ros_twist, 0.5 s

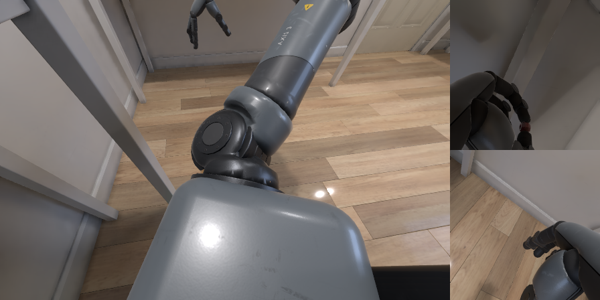R 253 -681 562, -26 -12 -96, 93 24 -28, 96, tips 17 -13 122, 29 106 123, 6 107 125, -18 107 121. L 212 535 362, -36 84 40, -88 -45 16, 3, tips 17 -31 107, 25 -57 109, 6 -44 68, -13 -41 61. Base. Head -77 53. Camera 66 -73 759, 13 -59 -80, -98 -22 0

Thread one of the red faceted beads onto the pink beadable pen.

right_twist: {linear: {x: 0.000, y: 0.000, z: 0.000}, angular: {x: 0.00, y: 0.00, z: 0.00}}
right_gripper: {position: 0.096}
right_thumb: {thumb_x: 0.000, thumb_y: 0.000, thumb_z: 0.000}
right_index: {index_x: 0.000, index_y: 0.000, index_z: 0.000}
right_middle: {middle_x: 0.000, middle_y: 0.000, middle_z: 0.000}
right_ring: {ring_x: 0.000, ring_y: 0.000, ring_z: 0.000}
left_twist: {linear: {x: 0.108, y: -0.033, z: -0.132}, angular: {x: -0.42, y: 0.05, z: -0.51}}
left_gripper: {position: 0.000}
left_thumb: {thumb_x: 0.001, thumb_y: -0.003, thumb_z: 0.000}
left_index: {index_x: 0.000, index_y: 0.000, index_z: 0.000}
left_middle: {middle_x: 0.000, middle_y: 0.000, middle_z: 0.000}
left_ring: {ring_x: 0.000, ring_y: 0.000, ring_z: -0.002}
cmd_vel: {linear: {x: 0.000, y: 0.000}, angular: {z: 0.000}}
head: {pan: 0.00, tilt: 0.00}
